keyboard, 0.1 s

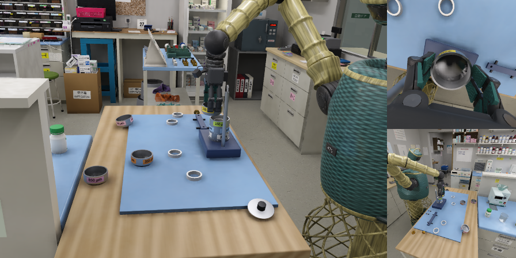R 86 391 1231, 0 100 0, -13 0 99, 74. Base. Camera 581, 2 37 93, 100 -4 0

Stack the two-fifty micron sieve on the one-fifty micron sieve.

> d9 f1 w1 j1 x8
